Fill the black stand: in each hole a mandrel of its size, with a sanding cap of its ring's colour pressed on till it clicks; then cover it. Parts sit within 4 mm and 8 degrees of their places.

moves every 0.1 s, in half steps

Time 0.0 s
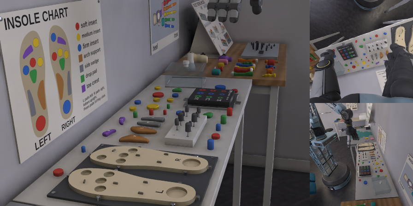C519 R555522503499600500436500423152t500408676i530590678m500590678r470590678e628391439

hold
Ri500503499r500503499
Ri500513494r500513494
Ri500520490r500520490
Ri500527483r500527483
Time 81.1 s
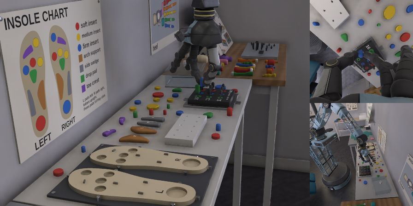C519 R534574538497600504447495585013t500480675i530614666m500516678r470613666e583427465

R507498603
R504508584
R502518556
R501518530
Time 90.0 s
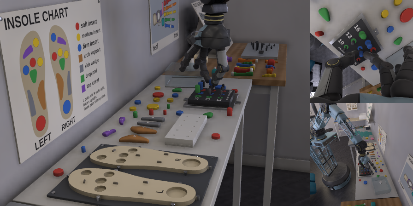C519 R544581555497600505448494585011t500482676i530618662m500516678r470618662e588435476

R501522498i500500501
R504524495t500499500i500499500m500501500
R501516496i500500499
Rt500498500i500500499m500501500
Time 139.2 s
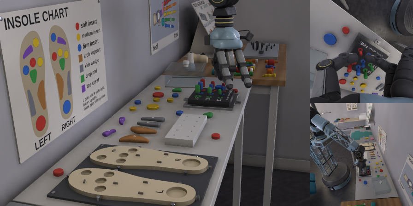C519 R555583559501600495520495402014t500480658i530621660m500517660r470623659e626448501

R500478500r500502498
Ri500503497r500503497
R500496500
hold
hold
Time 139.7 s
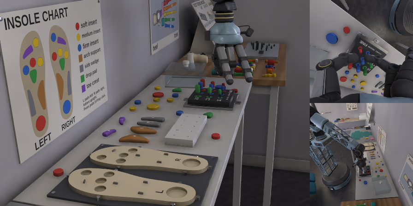C519 R555581559501600495520495402014t500480658i530625657m500517660r470622659e626446501

Rt500498503m500503503
Rt500483515m500518514
Rt500459522m500545521
Rt500442516m500559515
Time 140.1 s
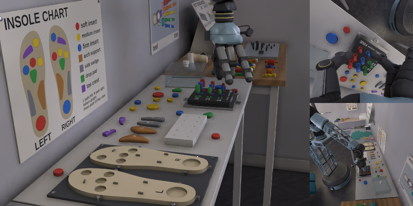C519 R555581559501600495520495402071t500455677i530625656m500549679r470622659e626446501

Rt500446504m500552503
Rt500465497m500531497
Rt500481496m500513497
hold
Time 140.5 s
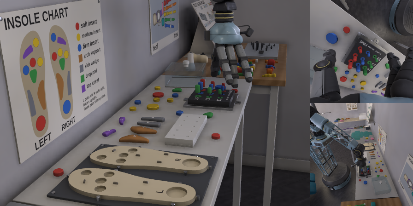C519 R555581559501600495520495402152t500409677i530625656m500590679r470622659e626446501

Rt500497499
R498498499500502500500t500503499m500497499r500502498
R495498496t500507500m500493500
R491496491498504499500t500509499m500491500
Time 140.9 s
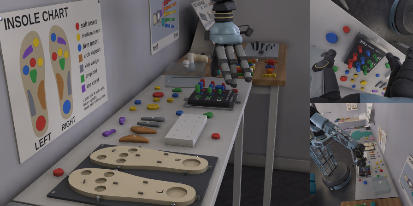C519 R555580559501600495519495402148t500413677i530625656m500584678r470622660e626446500

R488496489498506499500t500509499m500491500
R485492487498510499500t500509499m500490499
R482492484498512499500t500508500m500490500
R478490479498512499500t500507500m500490500
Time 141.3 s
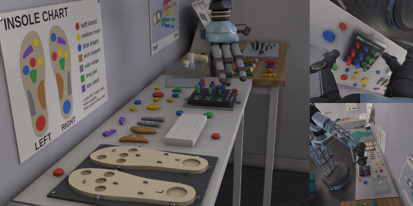C519 R551579556501600493512493401124t500424676i530625656m500572678r470621660e624445499

R475492477498512499500t500506500m500490500
R473490476497514500500t500507500m500489500
R473490476497516500500t500507500m500489500
R471488475497516500500t500508500m500489500
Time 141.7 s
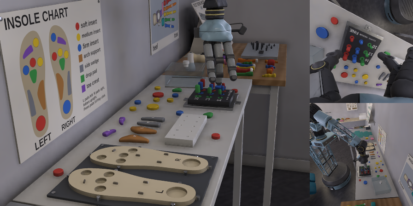C519 R546577551500600492502492400104t500431676i530625656m500558678r470621660e620443498

R471488475497516500500t500508500m500495500
R471490475497516500500t500509500m500495500
R473492476497516500500t500509500m500496500
R471492475497516500500t500509500
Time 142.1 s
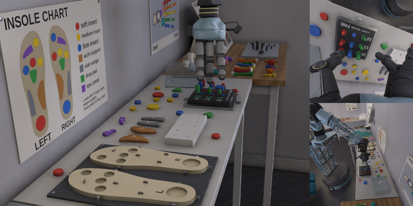C519 R540575546499599490491490401088t500441676i530625656m500552678r470621660e617442495

R471490475497516500500t500498500i500499501
R472492477497514500500t500498500i500496504m500496500r500501499
R472494477497514500500t500499499i500500501m500499500r500503497
R475496477497514500500t500504499
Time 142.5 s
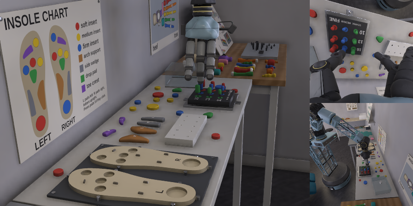C519 R535574542498599489481488402086t500441676i530623658m500550678r470620661e613440493

R478496479497514500500t500505500
R481496482497512500500t500505500
R482500484497510500500t500502500m500497500r500503497
R483502486500508500500i500499501r500502499
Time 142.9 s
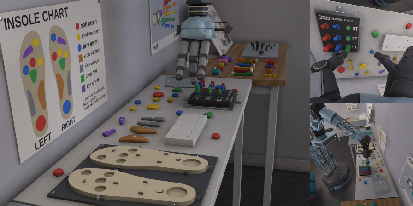C519 R530573538496599487472486405080t500445676i530623658m500549678r470620661e611440492

R487504488500508500500t500502500i500501499m500501500r500504496
R490506490
R494508495499504502500i500502498
R497508498
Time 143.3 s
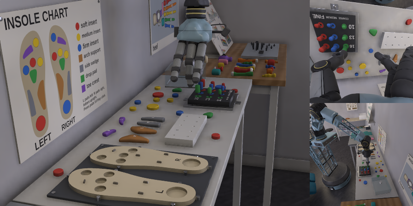C519 R528575536495599487469486406080t500447676i530623659m500550678r470624657e609440492

hold
Ri500503497
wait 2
R498514499
R498528499
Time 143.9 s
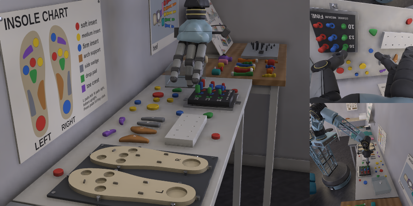C519 R528576536495599487469486406080t500447676i530622659m500550678r470624657e609441492

R498536499
R500534497
R500534497
hold
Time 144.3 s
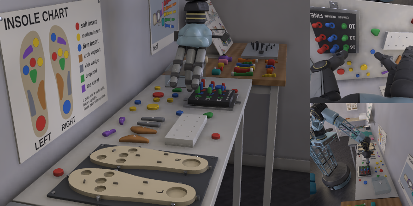C519 R528578537496599491468490406078t500449675i530622659m500550678r470624657e607441492

Rt500498502
R499530494t500497502
R499530494489498502500
R499514494t500496502
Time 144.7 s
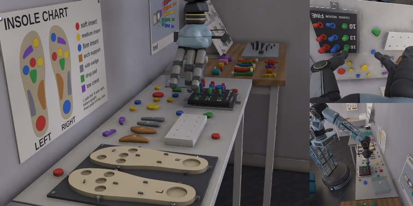C519 R528578537497600492468491406078t500449675i530622659m500550678r470624657e606440491

R501488496t500496502
R507478515t500496502
R516480546t500499501
R521500557t500501500
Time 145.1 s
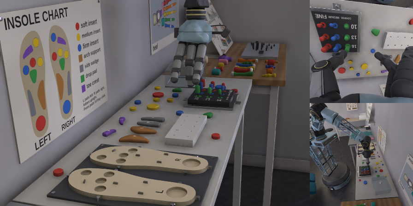C519 R529575540496599488469488406082t500445677i530622659m500550678r470624657e609441493

R512522535t500502499
R505532511t500502499
R500534500
R500538497t500501500
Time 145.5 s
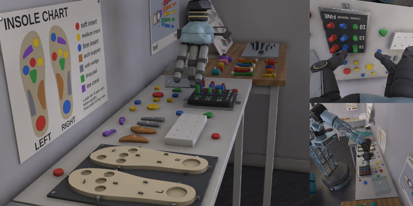C519 R531578545496599489469488406081t500446675i530622659m500550678r470624657e610445495

R502536494
hold
Rt500501502
Rt500502502
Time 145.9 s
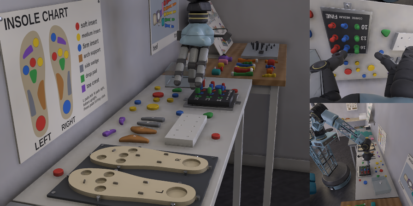C519 R531579546496600492469491405081t500446675i530622659m500550678r470624657e608444494

R500524490
R499500492
R502476497t500503502
R510474527
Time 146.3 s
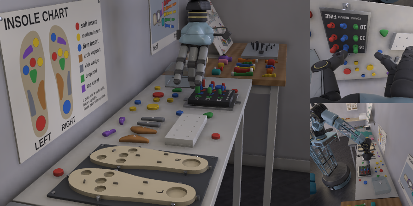C519 R531577545496599489469489406079t500447676i530622659m500550678r470624657e609444494

R520486554t500501500
R518514550t500499499
R506528522
R500532503
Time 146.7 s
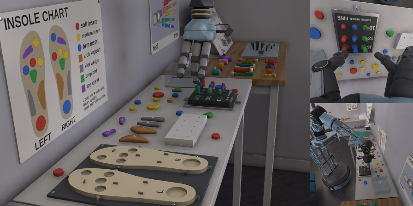C519 R534577553496599487469486406079t500448676i530622659m500550678r470624657e612449498

R500538497
R500538497
hold
hold
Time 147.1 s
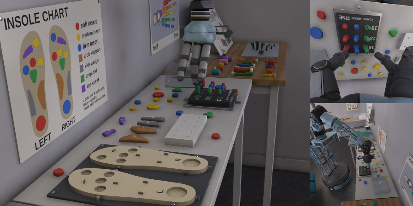C519 R534578554496600491468491406076t500451674i530622659m500550678r470624657e610448497

R500532493t500496502
R500532493t500495502
R500518493
R500490493t500494503
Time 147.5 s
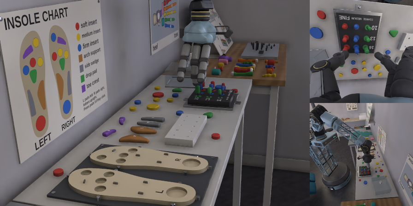C519 R534578553497600492469491405077t500450674i530622659m500550678r470624657e610448497

R517480490t500494503
R548484485
R557504482t500501500
R537526487
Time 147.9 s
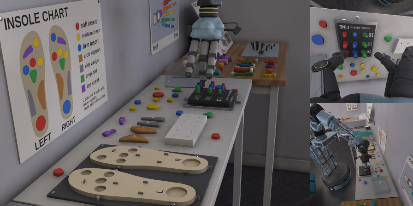C519 R541576551496599488469487406082t500445677i530622659m500550678r470624657e616444497

R509538494t500503499
R501536498
R502532497
R501530496
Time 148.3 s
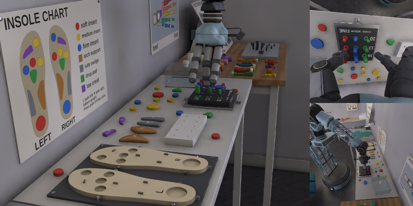C519 R543580551496599490469489406081t500446675i530622659m500550678r470624657e616445497

hold
hold
R499526494t500502501
R499520494
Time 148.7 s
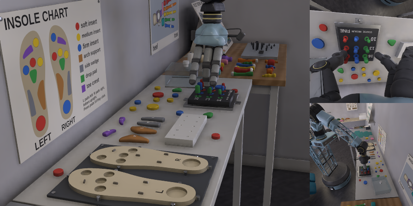C519 R543580551497600492469491405081t500446675i530622659m500550678r470624657e615444496

R499498494t500502501
R498476489t500503501
R488476465
R482486443t500501500
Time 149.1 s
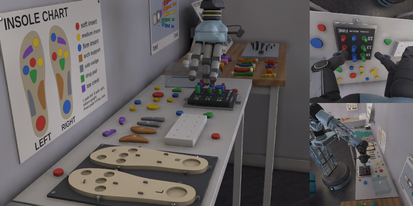C519 R542577548496599488469487406079t500448676i530622659m500550678r470624657e617442496

R482512450t500499500
R491526479
R500532497
R501534498
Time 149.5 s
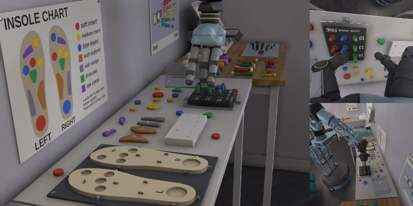C519 R539579542496599488469487406076t500451675i530622659m500550678r470624657e615441494

Rt500495501
R502532497
hold
R502528497t500492502
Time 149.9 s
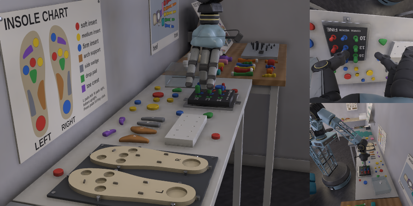C519 R539580542496600491469491405074t500453674i530622659m500550678r470624657e613440493

R502528497t500491502
R502514497
R502488497t500490502
R498478482t500489502
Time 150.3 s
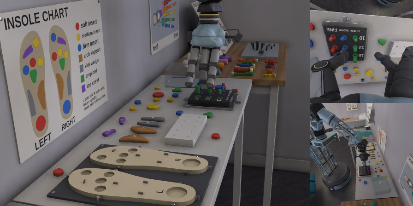C519 R539579541497599490469489406079t500448676i530622659m500550678r470624657e614440493

R488482455t500492501
R485500442t500501500
R488518462t500505499
R498528489
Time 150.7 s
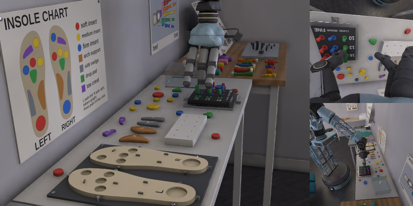C519 R537578533496599487469487406083t500444676i530622659m500550678r470624657e614437491

R501532498
R500530497t500502500
R499528494
Rt500503501
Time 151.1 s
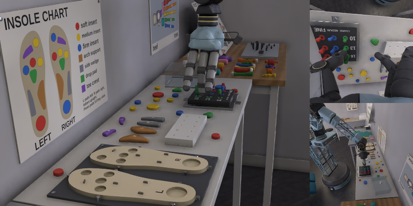C519 R537580534496599491469490406081t500446675i530622659m500550678r470624657e612437491

hold
Rt500503502
R501520496t500504502
R501498496
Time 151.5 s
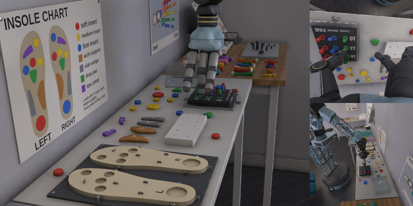C519 R537580534497600492469491405082t500445675i530622659m500550678r470624657e611437490

R505476494t500505502
R531478488
R554492483t500501500
R549516483t500499499
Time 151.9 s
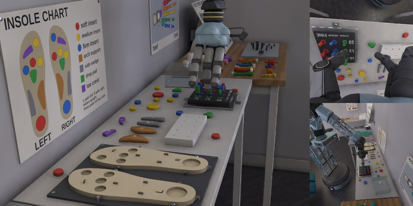C519 R543577531496599488469487406077t500450677i530622659m500550678r470624657e617434490

R520528492t500498499
R504534498
R501534498
R502532497t500499500
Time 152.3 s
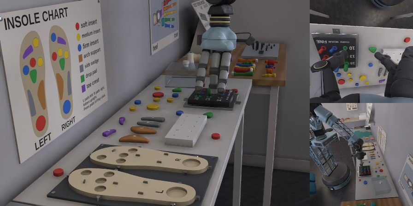C519 R545581531496599489469489406079t500448675i530622659m500550678r470624657e617434490

hold
Rt500499501
Rt500499502
hold
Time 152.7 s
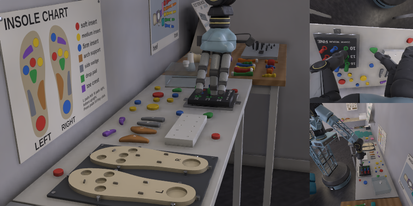C519 R545581531497600492469491405080t500447675i530622659m500550678r470624657e616433489

R499510494
R501486496t500500502
R507476515
R518480547
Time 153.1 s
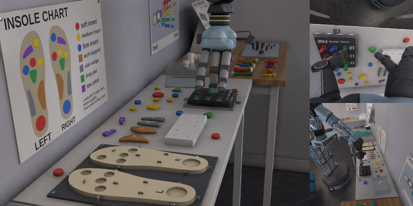C519 R545579531496599489469488406081t500446676i530622659m500550678r470624657e618433490

R521500557t500501500
R512522538t500501499
R502530511
R501532498
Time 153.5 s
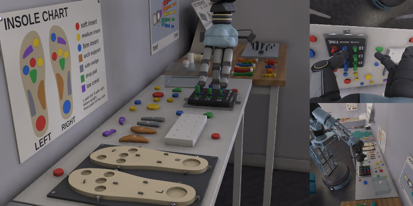C519 R548580539496599488469487406079t500448676i530622659m500550678r470624657e620437494

R501534498t500499500
R501532496t500498501
R500530493
hold
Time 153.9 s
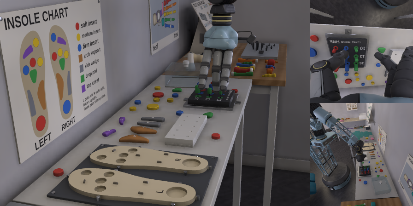C519 R548581540496600491469491406077t500450674i530622659m500550678r470624657e619436493

Rt500497502
R502524494
R502502494t500496503
R503480500
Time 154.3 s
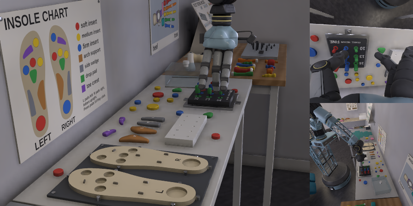C519 R548580539497600491469491405078t500449675i530622659m500550678r470624657e619436492

R509478529t500496502
R516488553t500499500
R515512548t500501499
R505528523
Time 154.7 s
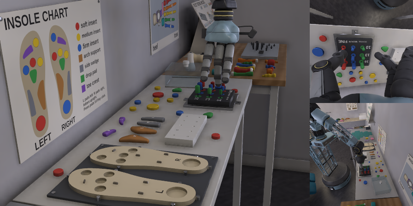C519 R551579547496599487469486406081t500446677i530622659m500550678r470624657e623440496

R500530503
R500532497
R500532497
Rt500500501
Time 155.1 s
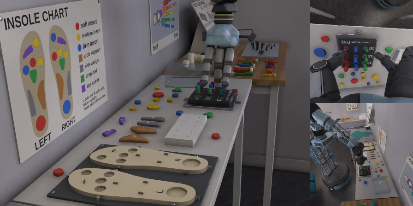C519 R551581548496599490468490406079t500448675i530622659m500550678r470624657e621441496

hold
R499526492
Rt500499502
hold
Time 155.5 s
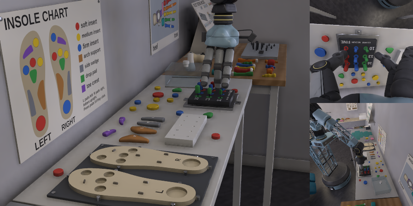C519 R551581548497600492468491406080t500447675i530622659m500550678r470624657e620440495

R499514494t500505501i500502498m500497500
R499492494t500508501m500493500
R499480504t500512501m500490500
R497476525493500503500t500512500i500503497m500489500
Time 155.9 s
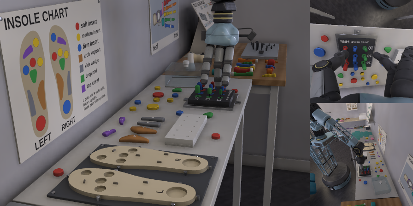C519 R551579548496599489469488406068t500453676i530621660m500544678r470624657e622440496

R494476553497500500500t500512500m500488500
R490478579501500498500t500511500m500488500
R487474597504500498500t500501500m500498500
R487472604506500499500t500503499i500502498m500497499r500497503
